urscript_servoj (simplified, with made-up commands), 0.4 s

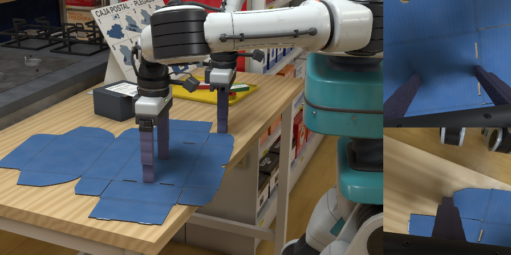R joints 92 35 -111 124 80 -73 90, 334 -123 15, 1 -1 -100, 0 100 -1, 0. L joints 91 31 -107 101 87 -73 70, 442 124 15, 0 0 -100, 0 100 0, 110. Torso joints 338. Base. Camera 136 1190 533, 19 -91 -36, -98 -21 -1
right: servoj([1.6094, 0.6184, -1.9378, 2.1649, 1.3942, -1.2772, 1.5691])
right: rq_move(255)
left: servoj([1.5843, 0.5468, -1.8739, 1.7582, 1.5243, -1.2775, 1.2139])
left: rq_move(36)
set_torso([0.338])
set_base([0.000, 0.000, 0.0000])

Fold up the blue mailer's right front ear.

right: servoj([1.6586, 0.6054, -1.8762, 2.1701, 1.4854, -1.3205, 1.5652])
left: servoj([1.5641, 0.5410, -1.8872, 1.7452, 1.5083, -1.2583, 1.2128])
set_torso([0.337])
